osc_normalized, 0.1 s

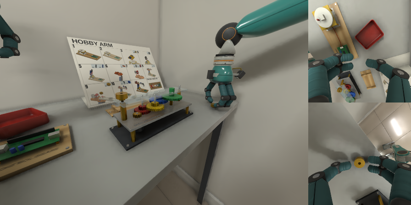R 430 -409 791, -1 0 -100, -94 34 1, 35, tips 0 -27 130, 12 25 131, -12 25 131. L 507 159 952, 0 0 -100, 100 -9 0, 26, tips 0 22 129, 12 -21 131, -12 -21 131. Base. Camera 179 -38 938, 86 -38 -34, -40 -91 0

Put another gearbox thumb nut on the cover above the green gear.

[-0.001, 0.001, -0.014, 0.000, 0.000, 0.000, 0.45, 0.000, 0.000, 0.000, 0.000, 0.000, 0.000, 0.000, 0.000, 0.000, 0.000, 0.000, 0.000, 0.000, 0.000, 0.000, 0.59, 0.000, 0.000, 0.000, 0.000, 0.000, 0.000, 0.000, 0.000, 0.000, 0.000, 0.000, 0.000]
